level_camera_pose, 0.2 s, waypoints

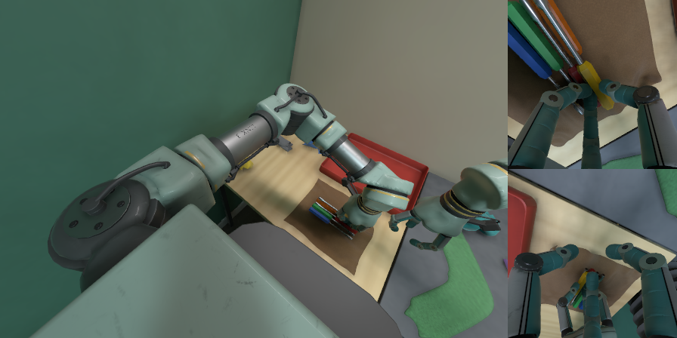R 432 483 170, 0 100 0, -75 0 -66, 40, tips 0 -28 147, 24 14 147, -24 14 146. L 320 549 231, 14 98 13, 70 -19 69, 7, tips 0 18 146, 6 -6 147, -5 -6 147. Base. Camera 588, 0 77 64, 100 0 0
R608621292500600500425500434040t500500500i500500500m500500500 L580637308514598513570481569007t500500500i500500500m500500500 B500500500

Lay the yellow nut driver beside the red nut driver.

Rm499501501 L580639308514598513570481569004t500484492i482513486m517513486
